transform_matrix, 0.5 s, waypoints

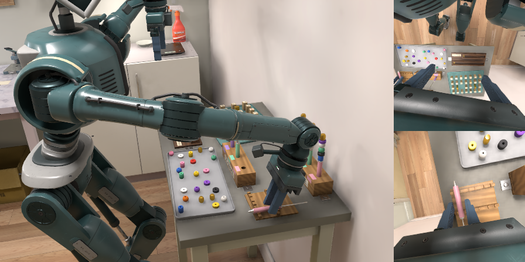R 543 -239 829, -34 -7 -94, -21 98 0, 26. L 245 153 1125, 0 0 -100, 0 100 0, 110. Base. Camera 423 -1051 1478, -6 88 -47, 100 4 -6
right matrix: -0.916 -0.214 -0.339 0.543 -0.201 0.977 -0.075 -0.239 0.347 0.000 -0.938 0.829; gripper: 0.026
left matrix: -1.000 -0.002 0.001 0.245 -0.002 1.000 -0.002 0.153 -0.001 -0.002 -1.000 1.125; gripper: 0.110
base: 0.000 0.000 0.000

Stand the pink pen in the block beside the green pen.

right matrix: -0.916 -0.214 -0.339 0.541 -0.201 0.977 -0.075 -0.240 0.347 0.000 -0.938 0.822; gripper: 0.006
